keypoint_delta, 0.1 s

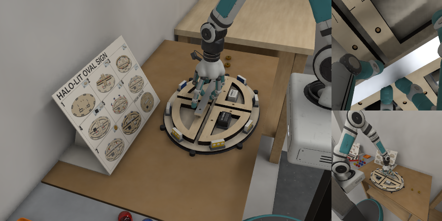R 156 714 1052, 0 100 0, 94 0 -35, 24, tips 0 -20 146, 89 -29 145, 11 16 146, -12 16 146, -89 -29 145. Base. Camera 786, 0 60 80, 100 1 0

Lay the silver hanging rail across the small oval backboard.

R498500501517500495490499505t500516491i500500500m496487493r504488494l500500500 B500500500
